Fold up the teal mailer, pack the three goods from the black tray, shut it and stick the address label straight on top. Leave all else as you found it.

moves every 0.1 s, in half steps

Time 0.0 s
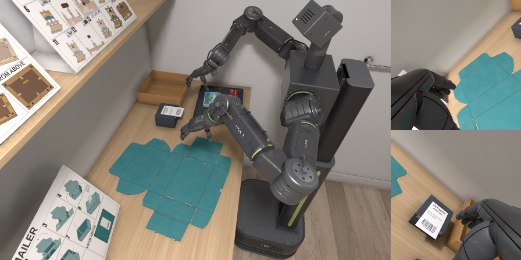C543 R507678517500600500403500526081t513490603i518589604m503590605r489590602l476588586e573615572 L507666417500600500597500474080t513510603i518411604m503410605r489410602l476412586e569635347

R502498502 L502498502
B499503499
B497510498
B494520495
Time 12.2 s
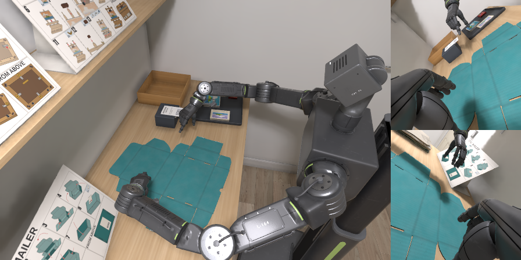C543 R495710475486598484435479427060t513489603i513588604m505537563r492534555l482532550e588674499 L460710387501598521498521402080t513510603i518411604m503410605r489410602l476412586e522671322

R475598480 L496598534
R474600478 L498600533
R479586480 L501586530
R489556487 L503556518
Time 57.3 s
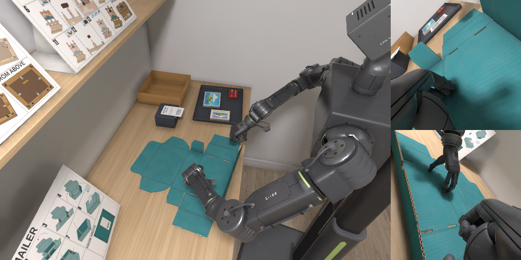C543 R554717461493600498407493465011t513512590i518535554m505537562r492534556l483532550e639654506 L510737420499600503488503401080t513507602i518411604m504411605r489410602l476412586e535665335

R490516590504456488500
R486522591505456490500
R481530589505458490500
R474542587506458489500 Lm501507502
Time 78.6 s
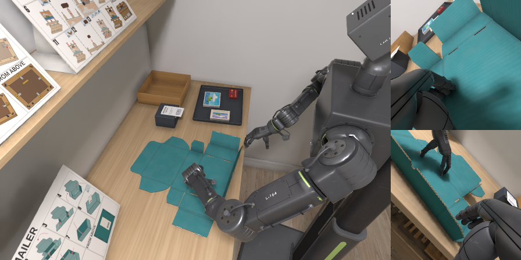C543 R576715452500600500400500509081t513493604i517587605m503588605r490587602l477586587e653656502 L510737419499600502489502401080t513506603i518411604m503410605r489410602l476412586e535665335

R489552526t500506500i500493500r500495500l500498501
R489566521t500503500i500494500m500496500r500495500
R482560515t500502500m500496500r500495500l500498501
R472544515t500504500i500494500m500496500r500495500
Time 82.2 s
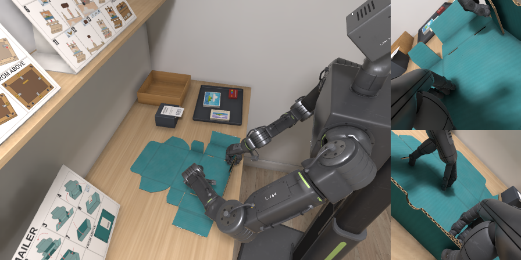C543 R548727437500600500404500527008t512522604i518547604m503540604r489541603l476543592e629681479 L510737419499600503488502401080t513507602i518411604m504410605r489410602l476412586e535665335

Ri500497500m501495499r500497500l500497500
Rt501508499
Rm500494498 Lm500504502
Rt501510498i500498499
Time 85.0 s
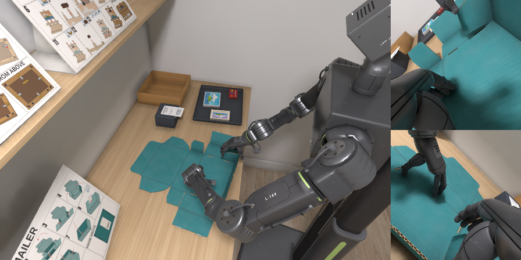C543 R548715440498600500403498525074t513496605i518582605m503583605r489583602l477581590e628678482 L510737419500600503488503401080t514507602i518411604m503410605r489410602l476412586e535665335

R519438555502476521500 Lm500505503
R518462564501468525500
R519478566500466528500
R517488564498466529500
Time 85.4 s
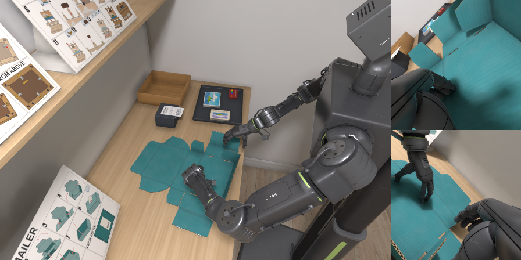C543 R550709450483599499402483507074t513496605i518582605m503583605r489583602l477581590e638667496 L510737419499600503488503401080t514507602i518411604m503410606r489410602l476412586e535665334

R516492563498466529500
R513494561498466529500
R511496560496466529500 Lm501505502
R507496557495466530500 Lt500500501
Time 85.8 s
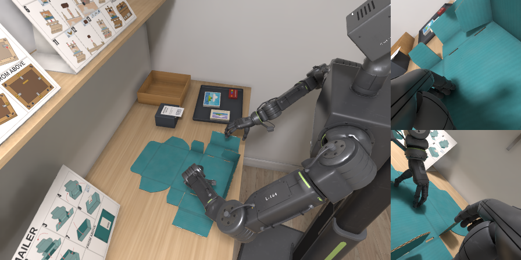C543 R552707460467594493407466488074t513496605i518582605m503583605r489583602l477581590e647654505 L510737419499600503488503401080t514507602i518411604m503410606r489410602l476412586e535665334

R504498554495468530500 Lm501505501
R499500552493468531500
R496500549492468529500
R492502546490468530500 Lt500499500
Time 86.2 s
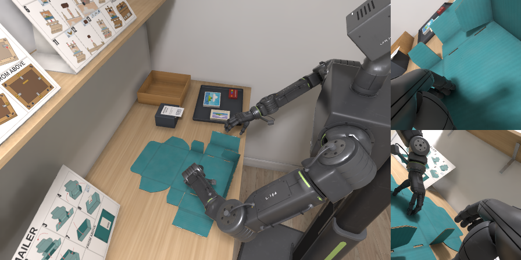C543 R551707469453586481418450472074t513496605i518582605m503583605r489583602l477580590e653649506 L510737420499600503489503401080t514508603i518411604m503411605r489410602l476412586e535665335

R490502545488468528500 Lm501504502
R486504542488468528500
R484506541486468529500 Lm501504502
R480514538486470529500
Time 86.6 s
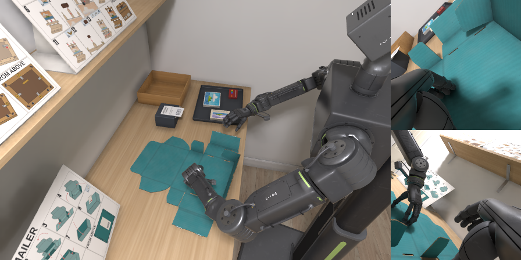C543 R549707476444575465435434462074t513496605i518582605m503583605r489583602l477581590e652654503 L510737419499600503489502401080t514507603i518411604m503411605r489410602l476412586e535665335

R480524536485470527500 Lm501504502
R482552524487476522500
R481580507491482516500
R479600478 Lt499499500
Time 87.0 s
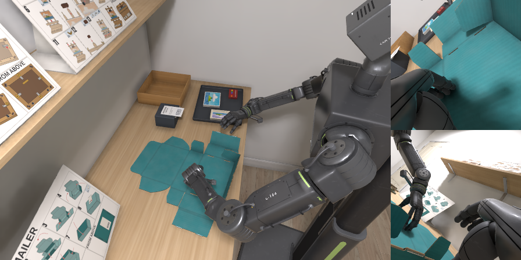C543 R545717480440565452450424460074t513496605i518582605m503583605r489583602l477580590e642665498 L510737420499600503489502401080t514507603i518411604m503411605r489410602l476412586e535665335

R474600454499496503500
R479572457 Lm500503502
hold
R496512491
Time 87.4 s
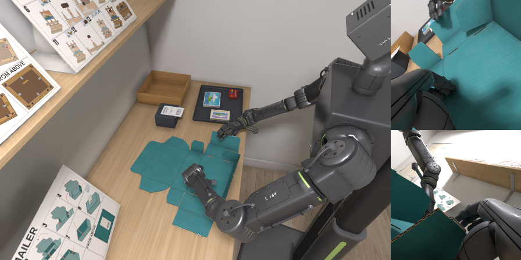C543 R542728474440564451451423459074t513496605i518582605m503583605r489583602l477580590e633673490 L510737419499600503489503401080t514507603i518411604m503410605r489410602l476412586e535665335

hold
Lt499500500
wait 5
Lm501504501
Lt498500500
hold
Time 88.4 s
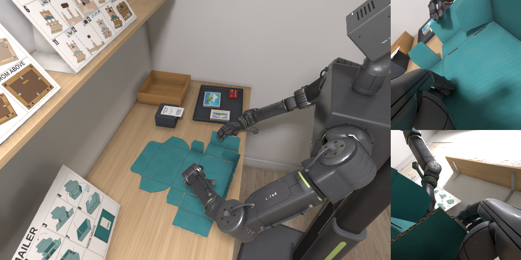C543 R542728474441564452450424459074t513496605i518582605m503583605r489583602l477580590e633673490 L510737419500600502489502401080t514507603i518411604m503410605r489410602l476412586e535665335

hold
Lt498499500
Lm501503502
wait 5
Lm501504503
hold
hold
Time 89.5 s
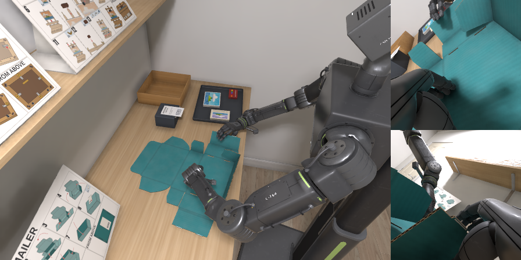C543 R542728474441564452450424459074t513496605i518582605m503583605r489583602l477581590e633673490 L510737419499600503489503401080t514507603i518411604m503410605r489410602l476412586e535665335

hold
hold
Lt498499500
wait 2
Lt497499500m501503501
hold
R499506492
R496512484
R494512479
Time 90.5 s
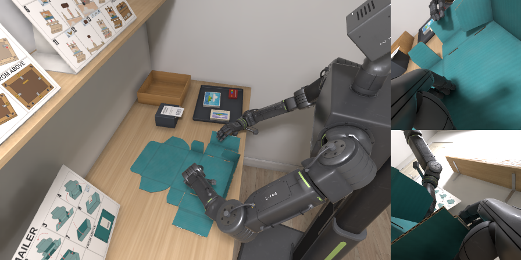C543 R542729473441564452450424459074t513496605i518582605m503583605r489583602l477581590e633673489 L510737419499600502489502401080t514507603i518411604m503410605r489410602l476412586e535665335

R493506477
R495496481
R495484487t501498499 Lm501504502
R495470487t503499500
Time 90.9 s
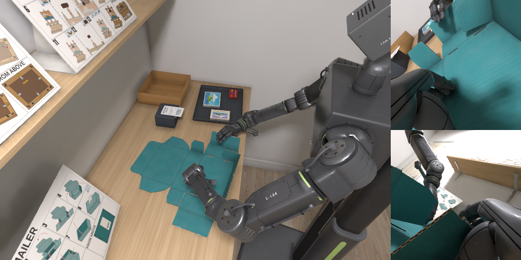C543 R541729470441565452450424459076t510494604i518582605m503583605r489583602l477581590e633674489 L510737419499600502489502401080t513507603i518411604m503410605r489410602l476412586e535665335

R494456485t504501500e521490511
R493448481t505503501e524488512
R492444473t505504501
R488444464t506506502
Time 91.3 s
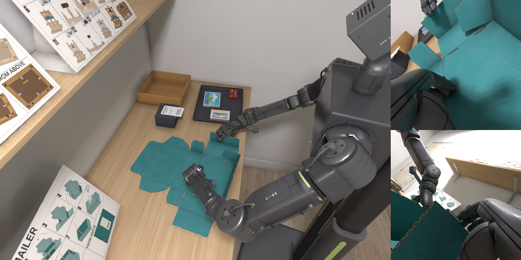C543 R540721467441565452450424459079t510492603i518582605m503583605r489583602l477581589e637671492 L510737419499600503489502401080t513507603i518411604m503410605r489410602l476412586e535665335

R484444455t506507502
R480450443t507507502
R477458436t507507502 Lm501503502
R475470430t507507502
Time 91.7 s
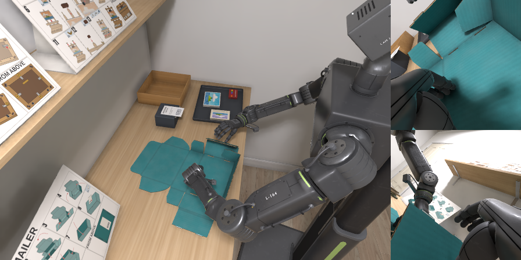C543 R537712460441565452450424459076t511494604i518582605m503583605r489583602l477581589e639669494 L510737419499600502489502401080t513507603i518411604m503410605r489410602l476412586e535665335

R474480428t507507501 Lm501503502
R483478455t506504501
R496466491498498501500t505501500
R505454517504496494500t503500500
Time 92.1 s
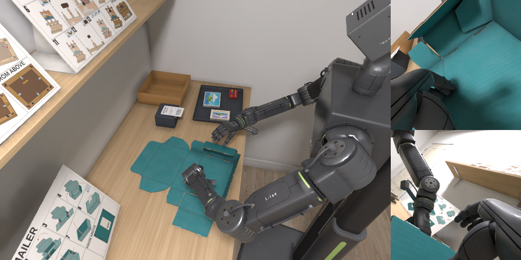C543 R534707451441565452450424459070t517501605i518582605m503583605r489583602l477581589e638669494 L510737419500600503489502401080t513507603i518411604m503410605r489410602l476412586e535665335

R505446524513492484500t501498500 L502514495
R504452509521490477500t499497500 L502480493
R503464492526488473500t496497499 L503434490
R505474479530490471500t496498499 L506392483496494500500t500502501
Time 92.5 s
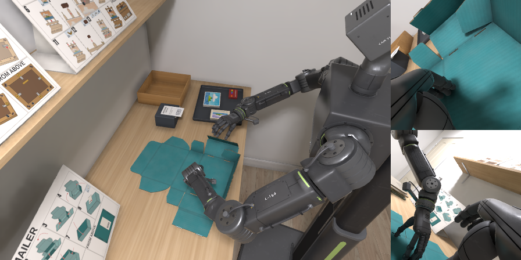C543 R535700454452576456444435449073t516498605i518582605m503583605r489583602l477582589e634657505 L510734419500600501489501401080t511506603i518411604m504413607r489410602l476412586e534664333

R508478471530490471500t496498499 L516374470497486499500t501504501m500499499
R508484465530490471500 L530388450497474499500m499497499
R504490460529488469500e384372532 L542410436500464500500t501502500m499497498
R497498454530488471500e349354509 L548436430500460500500t501501500
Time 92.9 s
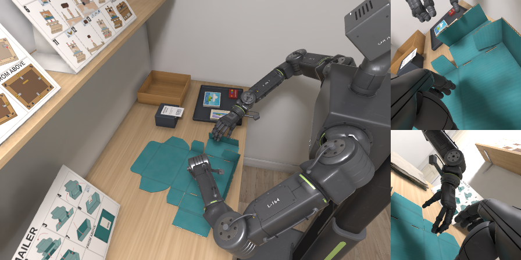C543 R536698448468589468438455435074t513496604i518582605m503583605r489583602l477582589e620638514 L514715412499600500501500400080t512510603i518411604m503411606r489410602l476412586e533657319

R493506454528488472500e327336480 L549456432499458498500
R490514457530488473500e310332437 L547470432499458498500e526492451
R484526455535488474500e309352396 L550476429499456498500e543486428
R478544449537490475500e328400374 L553482428502454499500e550488429
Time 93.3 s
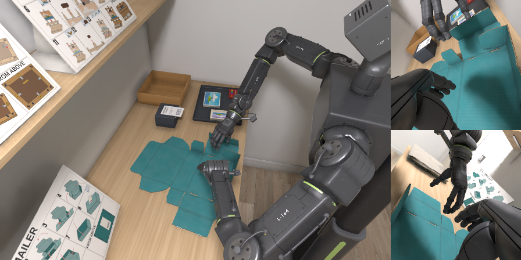C543 R534700439485597480438475425074t513496604i518582605m503583605r489583602l477582589e589612506 L522709401500600499527499404080t512511603i518411604m503410605r489410602l476412586e539654305

R475566441535488475500e356460367 L560488427500452500500
R479588442531490479500e390516382 L560496429500452500500
R484606455520492486500 L562504433500452500500
R493618471512496491500 L564514434500454500500
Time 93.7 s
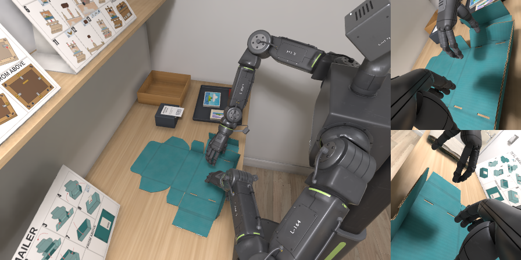C543 R530714431498600498441497419074t513496604i518582605m503583605r489583602l477582589e569611487 L531707388500600500553500415080t513511603i518411604m503410605r489410602l476412586e549653294

R499624486505498496500 L568522437498454501500
R504614494 L570528438498454501500
R506588498 L572532437498452501500
R506562500 L561530446498460501500
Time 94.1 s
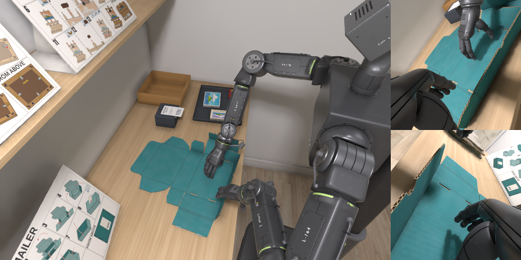C543 R530733429501600500442501418074t513496604i518582605m503583605r489583602l477582589e567628483 L542712377500600500574500433080t513511603i518411604m503410605r489410602l476412586e559653286

R506542500 L540520465500474500500
R504530500
hold
hold
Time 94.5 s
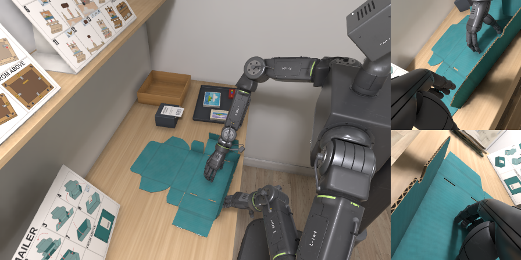C543 R530737429499600500442499419075t512495604i518582605m503582604r489583602l477582589e569634483 L547714372500600501581501442080t513511603i518411604m503410605r489410602l476412586e563653284

Rm500501502
Ri500501500
hold
Rt500502501
Rm500502503
L499500503
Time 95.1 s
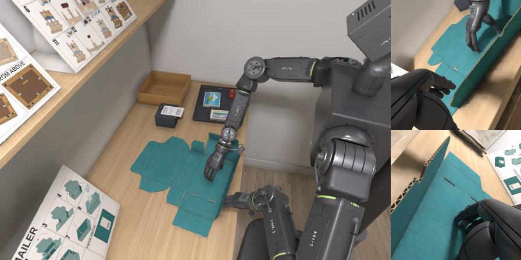C543 R530737428499600500442499419075t513495604i518583605m504582604r489583602l477582589e569634483 L547714372500600500581500442080t513511603i518411604m503410605r489410602l476412586e563654284

L498500505
hold
Rt500502500m499503502
hold
hold
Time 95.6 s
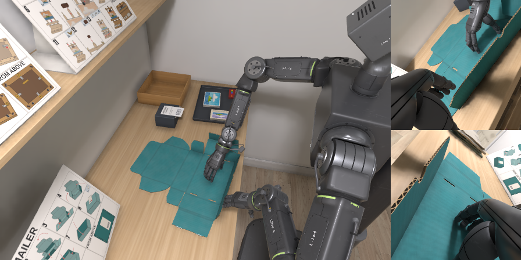C543 R530737429498600499442498419075t513495604i518583605m504582605r489583602l477582589e569634483 L547714373500600500581500442080t513511603i518411604m503410605r489410602l476412586e563654285

L493516492t500495501i500505501m500506500r500505500l500503502
Rm499504502 L485536484
Rt500503501 L481558484t500496501i500505501m500506500r500505500l500503502
L481566490t500494500i500505500m500506500r500505500l500504502
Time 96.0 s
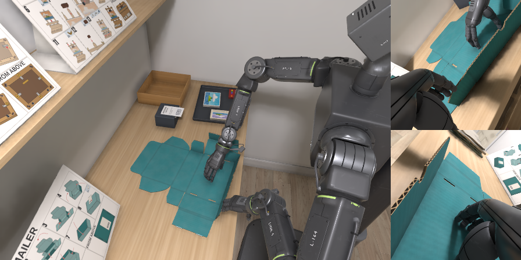C543 R530737429498600499442498419075t513496604i518583605m504582605r489583602l477582589e569634484 L545719371500600500581500442077t513506604i518416605m503416605r490415602l476415587e564654284

L472558500t500494500i500505500m500506500r500505500
L461540509i500504500m500506500r500505500l500503502
Rm499504502 L445522517t500495500i500504500m500506500r500505500
L432516524t500494500i500505500m501506501r500505500l500503501e468514528
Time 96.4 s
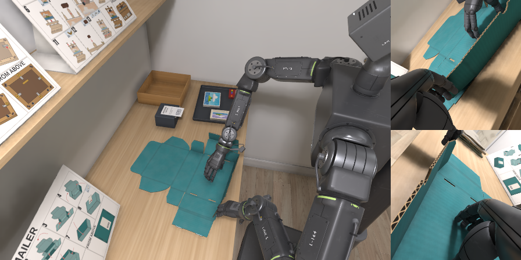C543 R530737429498600499442498419074t512496605i518583605m503582605r489583602l477582589e569634484 L540727372500600500581501442064t513500604i518422605m503424605r490421602l476419589e563657287

L427502533t500494500m500505500r500505500l501505502
Rm499504502 L433496543t500494500i500504500m500505500r500505500l500505502
Rt500502500 L446494555t500495500i500505500m500505500r500505500l500505501
L460492567t500495500m500505500r500505500l500505500
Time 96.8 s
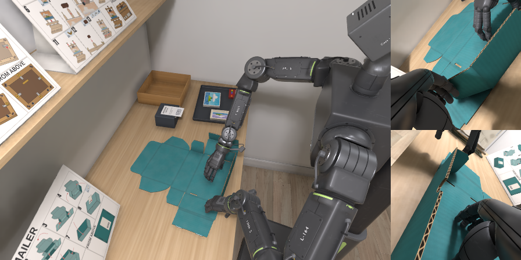C543 R530737429498600499442498419074t512496605i518583605m503582605r489583602l477582589e569634484 L529728378500600500581500442051t513493604i517428606m503431605r490427602l477426592e558660293

Rm499505501 L476494576t500495500i500504500m500505500r500505500l500504500
L494496579t500495500i500505500m500505500r500505500l500504500
L514496574500494500500t500496500i500505500m500505500r500505500l500505500
L529498568500488500500t500496500i500505500m500505500r500505500
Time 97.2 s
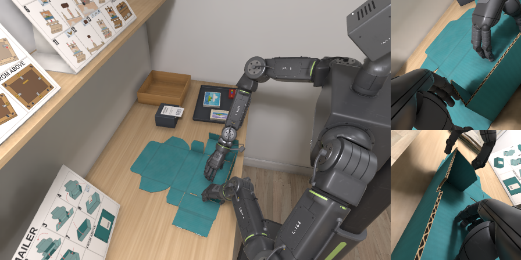C543 R530737429498600499442498419074t513496604i518583605m503582605r489583602l477582589e569634484 L527727391500600500582500442039t513487604i517435605m503437605r490433602l477432592e555668304

L538498558500482500500t500496500i500505500m500505500r500505500l500504500
L543500550500480500500t500501500i500506500m500505500r500505500l500504500
Rm499505501 L537500539500480500500i501506500m500504500r500505500l500504500e520536546
Rt501502500 L526500528500482500500i501500500m500505500r500505500l500504500
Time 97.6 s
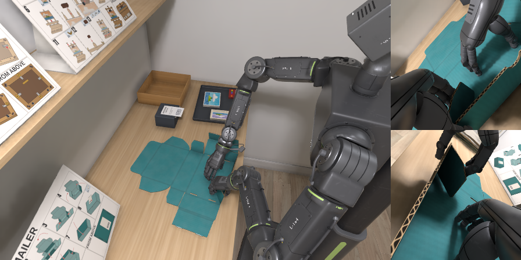C543 R530737429498600499442498419074t513496604i518583605m503583605r489583602l477582589e569634484 L533726400500600500588500452032t512487604i517441606m503443605r490439602l477437592e559676313

Rm499505501 L515502516500488500500m500504500r500505500l500505500
L505502509m500505500r500505500
Lm500505500r500505500l500505500
Lm500505500r500505500l500505500
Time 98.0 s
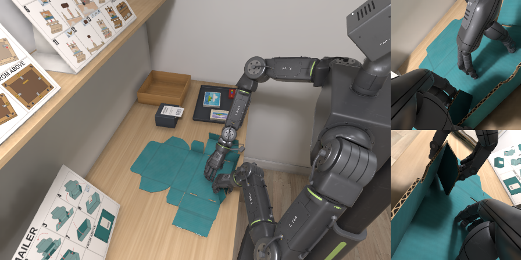C543 R530737429498600499442498419075t513496604i518583605m504583605r489583602l477582589e569634484 L535727402500600500590500457031t512488604i518439606m503448605r490445602l477442592e560678316

Lm500505500r500505500l500505500
Rt500502501 Lm500505500r500505500l500505500
L499500503t501493499i500503499m500501499r500503500
Lt501487499i499506499m500501499r500501500
